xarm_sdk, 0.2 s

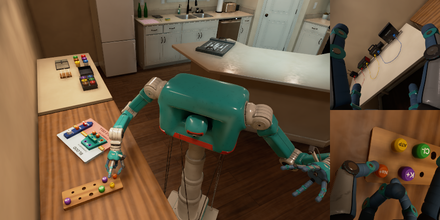R 358 -347 921, 48 20 -85, 37 -93 -1, 30, tips 0 -21 123, 94 0 110, 0 22 123, 17 0 79. L 289 462 1253, 75 -65 -14, -66 -75 -3, 126, tips 0 73 123, 73 0 123, 0 -73 123, -73 0 123. Base. Camera 962 237 1904, -74 -35 -57, -45 89 3
right.set_servo_cartesian([357.8, -347.2, 921.4, -179.6, -31.5, 21.6])
right.set_gripper_position(199)
right.move_thumb(0.0, -21.4, 122.8)
right.move_index(94.3, 0.0, 109.8)
right.move_middle(0.0, 21.6, 123.0)
right.move_ring(17.3, 0.0, 79.3)
left.set_servo_cartesian([289.5, 461.8, 1252.9, -167.9, -81.7, -53.0])
left.set_gripper_position(850)
left.move_thumb(0.0, 72.7, 123.1)
left.move_index(72.8, 0.0, 123.1)
left.move_middle(0.0, -72.8, 123.1)
left.move_ring(-72.8, 0.0, 123.1)
base.move(0.0, 0.0, 0.0)

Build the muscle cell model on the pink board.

right.set_servo_cartesian([360.5, -346.3, 905.7, -179.7, -31.5, 21.6])
right.set_gripper_position(198)
right.move_middle(0.0, 21.5, 123.1)
right.move_ring(17.2, 0.0, 80.2)
left.set_servo_cartesian([289.3, 461.8, 1253.0, -168.2, -81.7, -52.7])
base.move(0.1, 0.0, 0.0)
